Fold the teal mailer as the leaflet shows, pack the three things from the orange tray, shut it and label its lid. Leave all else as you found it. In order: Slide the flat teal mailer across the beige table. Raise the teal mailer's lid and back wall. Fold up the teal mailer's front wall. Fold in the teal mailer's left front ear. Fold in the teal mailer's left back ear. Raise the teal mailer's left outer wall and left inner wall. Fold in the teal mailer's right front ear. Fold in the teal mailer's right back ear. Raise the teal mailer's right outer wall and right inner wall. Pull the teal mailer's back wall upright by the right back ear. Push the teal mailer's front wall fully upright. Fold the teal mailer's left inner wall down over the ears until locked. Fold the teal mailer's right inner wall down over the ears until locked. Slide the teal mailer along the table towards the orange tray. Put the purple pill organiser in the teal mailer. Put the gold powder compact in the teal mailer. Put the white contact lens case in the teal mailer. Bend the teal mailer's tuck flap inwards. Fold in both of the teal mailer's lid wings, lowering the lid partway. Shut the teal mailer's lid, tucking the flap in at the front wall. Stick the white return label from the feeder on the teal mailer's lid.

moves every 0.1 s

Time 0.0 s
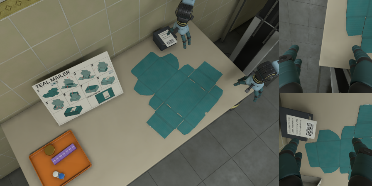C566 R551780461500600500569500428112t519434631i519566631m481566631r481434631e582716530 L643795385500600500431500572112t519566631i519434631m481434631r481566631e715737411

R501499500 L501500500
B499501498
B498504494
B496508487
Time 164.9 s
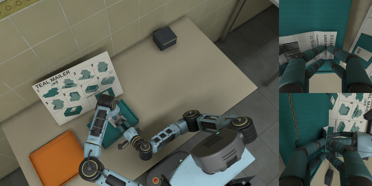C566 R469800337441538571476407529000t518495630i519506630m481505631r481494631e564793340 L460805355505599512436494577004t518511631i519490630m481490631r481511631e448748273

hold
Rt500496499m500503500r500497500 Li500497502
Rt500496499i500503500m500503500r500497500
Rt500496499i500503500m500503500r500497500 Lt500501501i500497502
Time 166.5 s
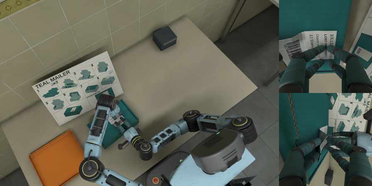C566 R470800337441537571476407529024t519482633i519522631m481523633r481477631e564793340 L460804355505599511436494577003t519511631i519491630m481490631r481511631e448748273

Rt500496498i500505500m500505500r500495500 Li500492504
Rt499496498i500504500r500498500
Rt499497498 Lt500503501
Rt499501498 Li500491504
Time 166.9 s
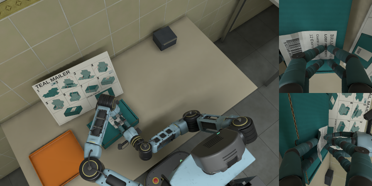C566 R469800337441538571476407529035t518476631i519527631m481528633r481475631e564793339 L460804355505599511436494577003t519511631i519491631m481490631r481511631e448748273

Rt499505498r500498501
R501500500t499509499 Li500490504
R502499498t500507500
R504498496t501505501r500497501 Li500489504
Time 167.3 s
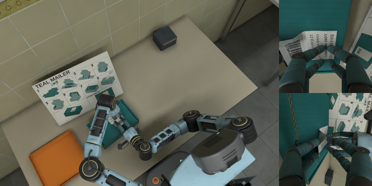C566 R469800337441538571476407529031t517481630i519528631m481528633r481476631e564793339 L460804355505599511436495577004t519511631i519491631m481490631r481511631e448748273

R505498495t502505501r500496501
R505497494r500496500 L500508500501500499500i500489504
R505497493t501504500 Lt499503501i500489504
R506496492t500503498r500498499 Li500489504
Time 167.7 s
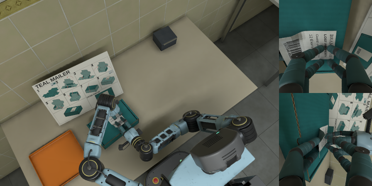C566 R470800336441538572476407529031t519480633i519528631m481528633r481473631e564794339 L460804355505599511436495577005t519511631i519490631m481490631r481511631e448747273

R506496493499500500500t499499498r500499499 Li500489504
Rt498496498r500501499
Rt497496498 Lt500502501
Rt498499498r500502500 Li500491504
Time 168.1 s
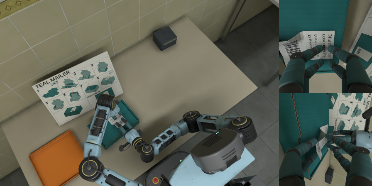C566 R472799335441538572476407529037t518474632i519528631m481528633r481473630e565794339 L460804355505599511436495577008t518512631i519487631m481490631r481511631e448747273

Rt498504497
R501500501500500500500t500510497r500503501 L501500500500500500500i500492504
Rt501511498r500503501 Lt501501501
Rt502503500i500501500m500501499r500500501 Lt501500500i500492504
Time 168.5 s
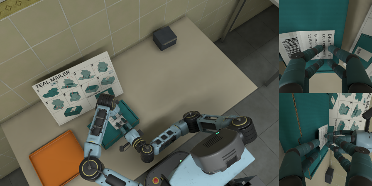C566 R472799335441538572476407529029t517483629i519528631m481528633r481475631e565794339 L460804355505599510436495577010t518513632i519487632m481490631r481511631e448747273

Rt501496502i500502500r500498500 L501501500t500498499i500493503
R501499499m500502499 Li500494502
Rt500496501m500501499 L501503499i500495502
L501506500
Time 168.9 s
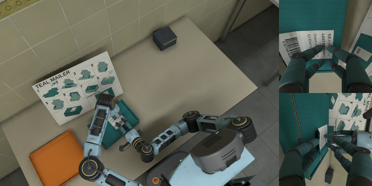C566 R471799335441538572476407529034t518479631i519529631m481529632r481474631e565794339 L460804355505599511436495577008t518511631i519487633m481490631r481511631e448747273

L501509500i500496501
R502499498500499501500
R504498497500498501500
R506498495499498500500 L500507501i500495502
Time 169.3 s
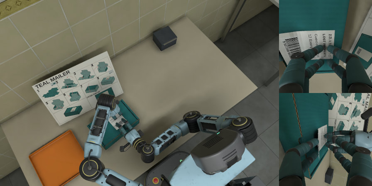C566 R472799334440537571476407529035t518478631i519529631m481529631r481474631e565794339 L460804355505599510436495577007t518511631i519488631m481490631r481511631e448748274

R508496492497499498500
R511492487492500494500 Li500496502
R513489485490500491500
R510492489492500493500
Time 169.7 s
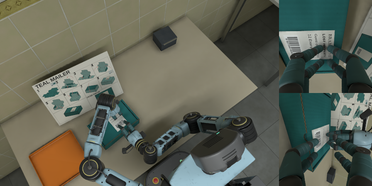C566 R476796330442546567470411535035t518478631i519529631m481529631r481474631e565795337 L460804355505599510436495576007t518511631i519488631m481490631r481511631e448748274

Li500497502
hold
R500500501
hold
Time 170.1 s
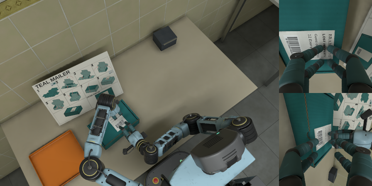C566 R477796328444550566468413538035t518478631i519529631m481529631r481474631e564795336 L460804355505599510436495576007t518511631i519488631m481490631r481511631e448748274

R504498505499500499500t500494500i500499500m500499500r500498500 L500503501i500498502
R514495517496500496500 L498494502
R527491531492500494500e517503521 L500488500
R538487542489500491500e524503527 L510490490
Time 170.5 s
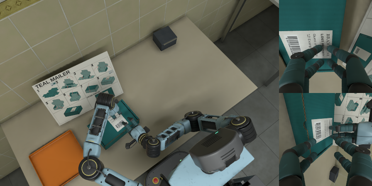C566 R481794334446555563464417542040t518472631i519529631m481529631r481472631e567796340 L459803355505599510436495577009t518511631i519486633m481490631r481511631e448747274

R546484547488500490500e527502528 L521497479502499499500i500502499
R549484548489500490500 L522504477i500503499
R548486546489501490500 L517508482501499499500
R542489539491501492500e523499521 L509509490i500502499
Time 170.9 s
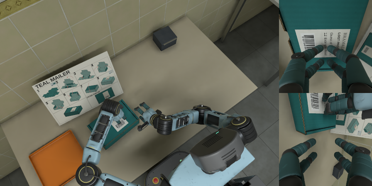C566 R497789350453570554454428553041t518472631i519529631m481529631r481472631e577797349 L465803349506599513435494576007t518511631i519488632m481490631r481511631e445747267

R535492532493500493500e526474548 L504510497
R533493528494501494500e529466553 L501510500
R532494528494501494500e529470543 L500510501
R530495527493501494500e527482526 L500508501
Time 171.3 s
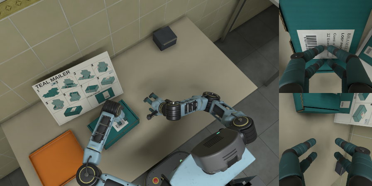C566 R511786362459578547449438559041t518472631i519529631m481529631r481472631e587788364 L466805348505599512435494576005t518511631i519490630m481490631r481511631e445748267

R522496520495501495500e520487517 L499504501i500499501
R510498510e510489512 L499497501
R501500501e503494507 L502493498
R499500498500500500500 L506492492i500500501
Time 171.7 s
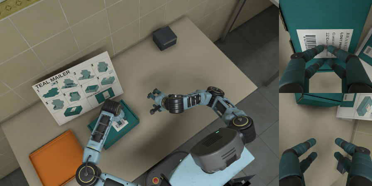C566 R514786366462581544447442562040t518472631i519529631m481529631r481472631e592784369 L466804348506599512435495576006t518511631i519489631m481490631r481511631e445748267

L512493485
L516496481
L515501483
L510507488
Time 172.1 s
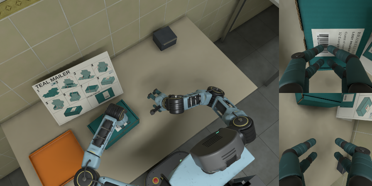C566 R514786366462581544448441562040t518472631i519529631m481529631r481472631e592784369 L471803342506599513435494576006t518511631i519489631m481490631r481511631e444747263

L506511494
L503512498
L501509499
hold
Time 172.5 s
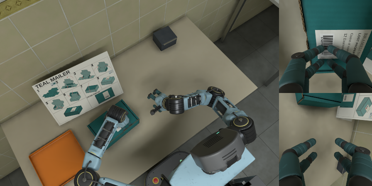C566 R515786366461581544448441562041t518472631i519529631m481529631r481472631e592784369 L472805341506599512435494576005t518512631i519490630m481490631r481511631e444748262

L500508500
Li500498501
R499500500
hold
Li500498502
Lt501499501i500497502
R499500499
hold
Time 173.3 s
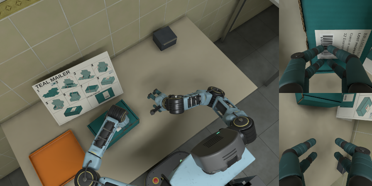C566 R514786366462581544448441562040t518472631i519529631m481529631r481472631e592784369 L472805341505599512435494576005t518511631i519490630m481490631r481511631e444749263

Li500497502
hold
hold
L501495500t500513500i500484502m500488500r500512500e500494501
L501482501t500519500i500478502m500485500r500515500
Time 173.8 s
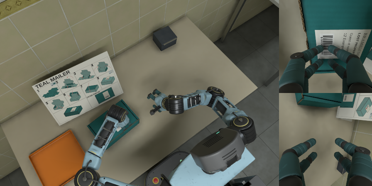C566 R514786366462581544448441562041t518472631i519529631m481529631r481472631e592784369 L472805341505599512435494576008t519513631i519488631m481487631r481513631e444748263

L499467500t500519500i500476501
L496460495t500506500i500492500
L488465485t500499500i500502499
L477474474t500496500i500506499
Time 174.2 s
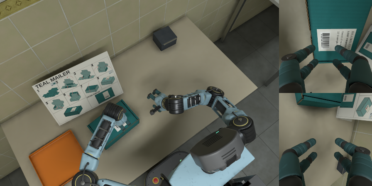C566 R514786366462581544448441562041t518472631i519529631m481529631r481472631e591784369 L469792339506599513435494576040t519527631i519471632m481475631r481525631e443743260

L465477461
L457476453
L455474449
R501499499 L457475451
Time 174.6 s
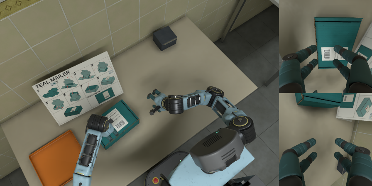C566 R514786366462581544447441562040t518472631i519529631m481529631r481472631e592784369 L456784324506599513435494576035t519525631i519474631m481475631r481526631e442742242

L467480461
L478486474
L489493487
hold
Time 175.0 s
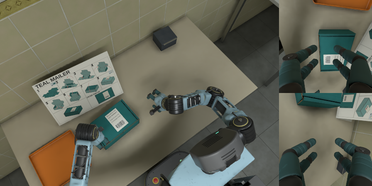C566 R514786365462581544447441562040t518472631i519529631m481529631r481472631e591784369 L447779313506599513435494576035t519525631i519474631m481475631r481526631e443741232

hold
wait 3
L502499500
L503499501
hold
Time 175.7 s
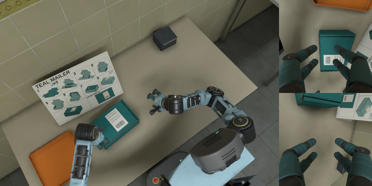C566 R514786366462581544447441562040t518472631i519529631m481529631r481472631e591784369 L447779313506599512435495576035t519525631i519474631m481475631r481526631e443741232

hold
hold
hold
hold
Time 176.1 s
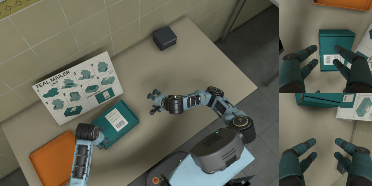C566 R514786366462581544447441562040t518472631i519529631m481529631r481472631e591784369 L447779313506599512435495576035t519525631i519474631m481475631r481526631e443741232

hold
hold
hold
hold
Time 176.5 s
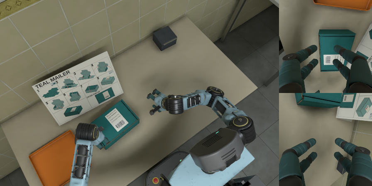C566 R514786366462581544447441562040t518472631i519529631m481529631r481472631e591784369 L447779313506599512435495576035t519525631i519474631m481475631r481526631e443741232

done
